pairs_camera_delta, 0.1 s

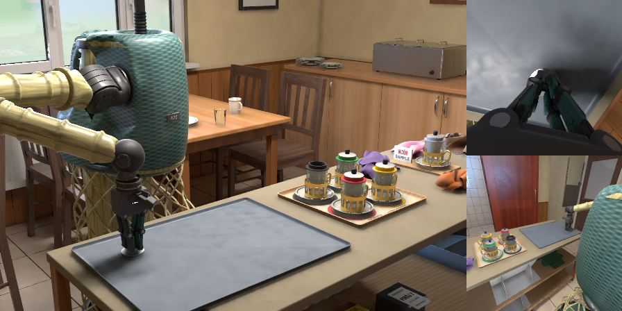R -261 223 1471, 0 96 29, -78 18 -60, 10. Base. Camera 669, -1 -96 -29

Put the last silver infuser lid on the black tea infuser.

position x=+2 y=-5 z=+0 grip=-10 | base forward=+0 left=+0 turn_left=+0.0
